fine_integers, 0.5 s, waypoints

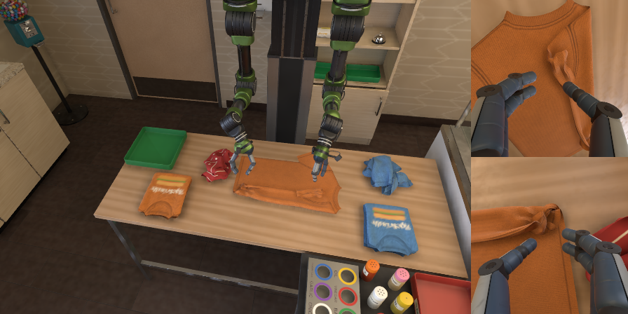R 485 -152 74, 55 0 -84, -3 -100 -2, 36, tips 0 -27 146, 12 26 147, -12 26 147. L 462 190 86, 28 0 -96, 89 -37 26, 38, tips 0 28 145, 12 -27 147, -12 -27 147. Base. Camera 1407 96 1190, -66 -19 -73, -22 97 -6
48545,-15234,7353,-29970,540,-8979,3580,0,-2710,14577,1152,2593,14698,-1152,2567,14704,46247,19035,8593,24496,16636,3593,3769,0,2805,14548,1152,-2682,14661,-1151,-2664,14670,0,0,0

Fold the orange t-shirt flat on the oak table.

43746,-15297,10059,-30643,1293,-5970,3595,0,-2722,14574,1151,2533,14689,-1151,2506,14694,41658,18761,10644,25778,16518,1755,3784,0,2816,14546,1151,-2624,14654,-1152,-2603,14662,18,-1,-1
